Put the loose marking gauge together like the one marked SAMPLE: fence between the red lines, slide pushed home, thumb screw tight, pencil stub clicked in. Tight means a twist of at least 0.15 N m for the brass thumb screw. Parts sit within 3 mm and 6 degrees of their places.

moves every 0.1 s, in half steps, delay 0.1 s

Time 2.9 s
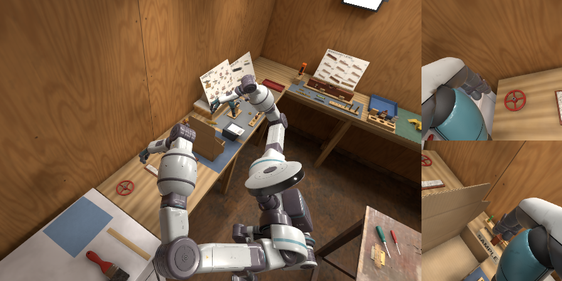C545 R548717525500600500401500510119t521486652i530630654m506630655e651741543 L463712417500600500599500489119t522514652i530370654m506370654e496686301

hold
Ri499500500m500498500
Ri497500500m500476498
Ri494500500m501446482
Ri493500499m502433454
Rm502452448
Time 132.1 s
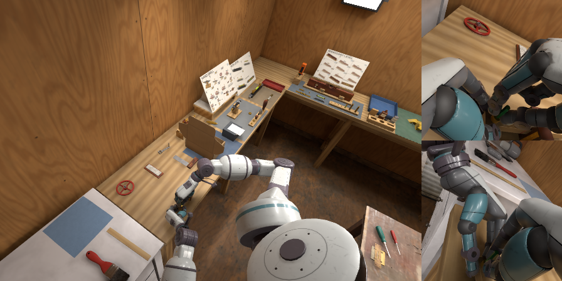C545 R493779396483598488423479440000t522552651i524573655m509556579e631736433 L493787394532556577595481475010t520455652i528422655m505427655e495771231

R500522500 L504480501
hold
hold
hold
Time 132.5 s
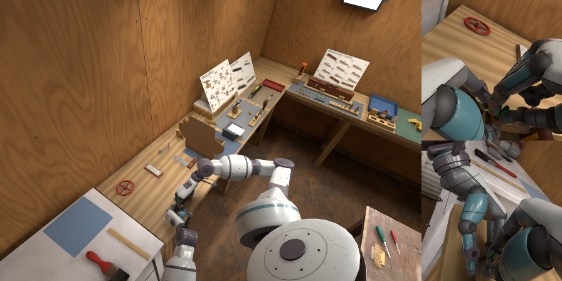C545 R493779396483598488423479440000t523552651i524573655m509556579e631736433 L493787394532556577595481475009t519454652i531422655m506426656e495771232

R501518498 Lt505477491i498521493m501510495
R501514498t500510497i502485495 L504482501t505481493i498519494m501509495
R501508498 L502486501t504483494i498517495m501508496
R501502498 L501490503t504485495i499516495m501507496
R501496498 L501494503t504486495i499515495
R501492498 L501498503t504487495i500514495m501506497
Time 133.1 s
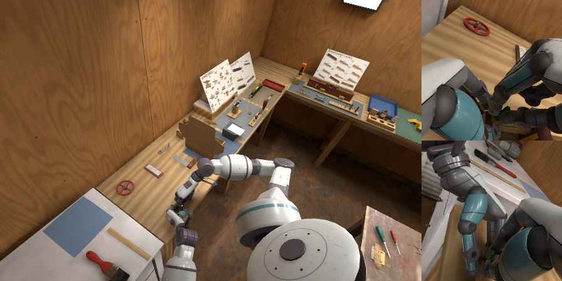C545 R493779396483598488423480440000t522552652i524573655m509556579e631736433 L493786395532556577595481474010t519455652i530422655m505426655e495772231

R501492498 L502502501t504487496i500512496m501505498
R501492496t501509497i502490497 L500504500t502490497i500509498m500503499
Rt500503499i500497499 Lt500496499i499502500m500501500
Rt500501500i500501500 Lt499499500i499499500m500499500
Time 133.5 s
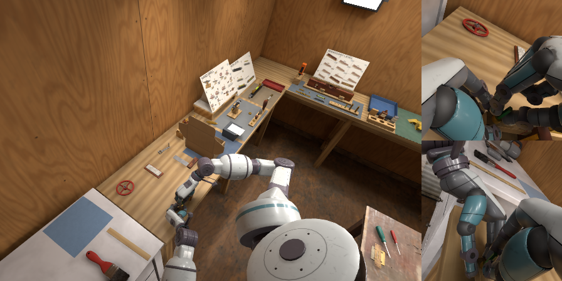C545 R493777396484598488423480440000t522550652i524572655m509556579e631736433 L493786395532555577595482474011t520457653i531423655m506428654e496772231

Rt501500500i500501500 Lt499500500i499499500m500498500
Rt501500499i500501500 Li500499500m500498500
Rt501500499i500501500 Lt500500499i500499500m500498501
Rt501498499i500503499 Lt500502499i500497499m500496500
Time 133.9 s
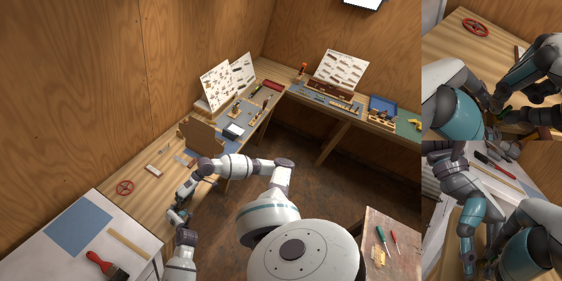C545 R493777396483598488423480440000t522548653i524574655m509556579e631736433 L493786395532555577595482474014t519458653i530421655m506426654e496772231

Rt500491500i499507500m500499503 Lt501508500i500493499m500492500
Rt500488501i499508500m500497505 Lt502512501i500491500m500490500
Rt499491501i499505500m500499510 Li500494500m500492500
Ri500501500 Li500499500
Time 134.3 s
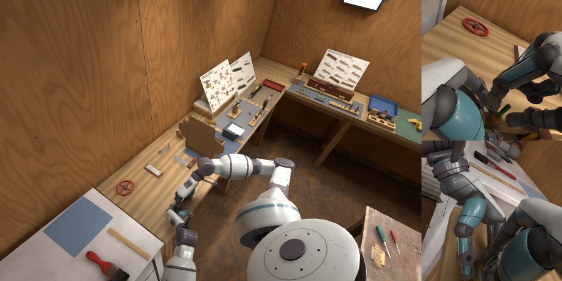C545 R493777395483598488423480440006t522541653i523580655m509554582e631736433 L493787395532555577595482474028t520465653i530414655m506418654e496772231

Ri500499500m500501505
R500498500t500499500m500500503
R500492500m500500503 L499500496i500501500
R500484500 L497498491
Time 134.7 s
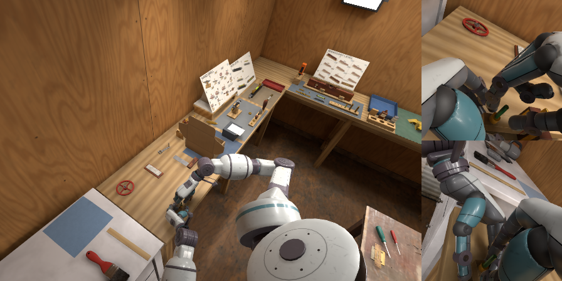C545 R493777396483598488423480440011t521536653i523581655m509554590e631736433 L493787395532555577595482474036t521470653i530413655m506414654e496772231

R500470500m500500502 L493492481
R499456502 L490486474e488488473
R501442504 L485474462e483482463
R503436509 L481462454e478476457
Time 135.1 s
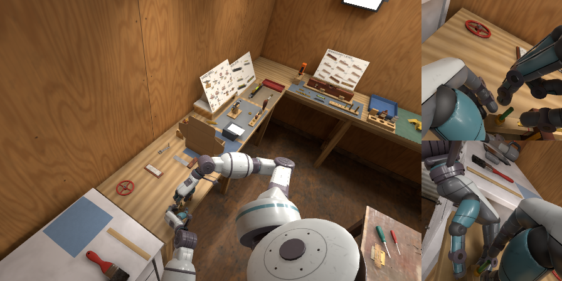C545 R493771396483598488423480440011t521536653i523581655m509554592e631735433 L492785391532555577595482474036t521470653i530414655m506414654e495771228

R508428520 L479450447e476470450
R512422529 L480442445e474462450
R512420533 L480442445e474460450
R512426533 L481444450e477462453
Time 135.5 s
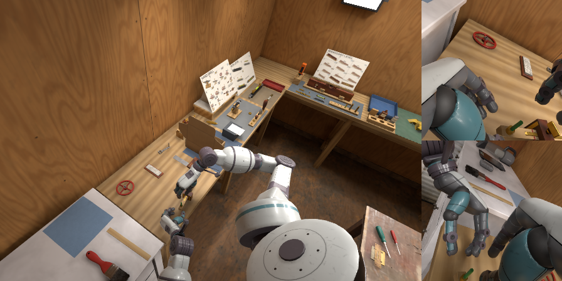C545 R495757399483598488423479440011t521536653i523581655m509554593e630733434 L488776381531555577595482474036t521470653i530414655m506414654e490765219

R508442526 L485458462e483470463
R505460516 L489470475
R501482509 L495488488
R501494504
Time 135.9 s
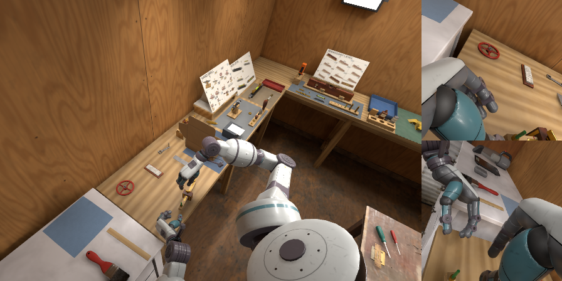C545 R497745404483598488423480440011t521536653i523581655m509554593e629731436 L485767373531555577595482474036t521470653i530414655m506414654e487759211

L500500500
hold
hold
hold
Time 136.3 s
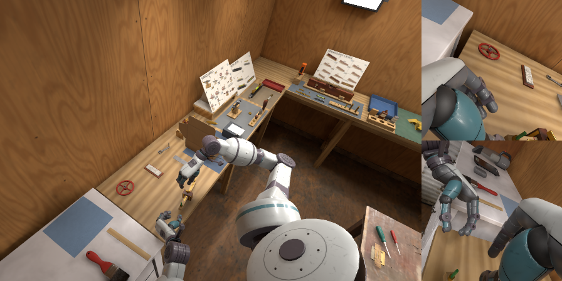C545 R497744405483598488423480440011t521536653i523581655m509554593e629731436 L484767373532555577595482474036t521470653i530414655m506414654e487759211

hold
hold
hold
hold
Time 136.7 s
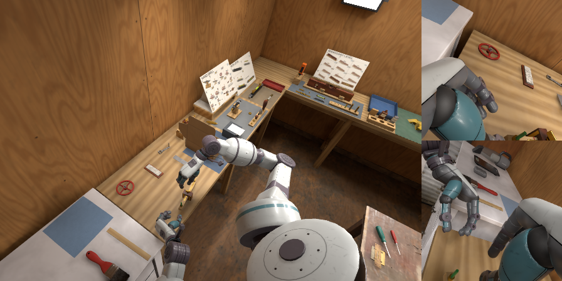C545 R497744405484598488423480440011t521536653i523581655m509554593e629731436 L484767373532555577595482474036t521470653i530414655m506414654e487759211

done
